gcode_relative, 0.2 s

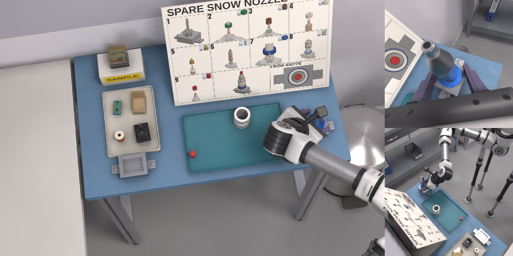R 717 -276 913, 30 -61 -73, -90 -44 0, 57. Camera 218 137 2465, 35 -6 -94, -28 -96 -4

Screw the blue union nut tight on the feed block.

G91 G1 X-0.1 Y-0.1 Z0.1 A0.0 B0.0 C4.0 S57.5
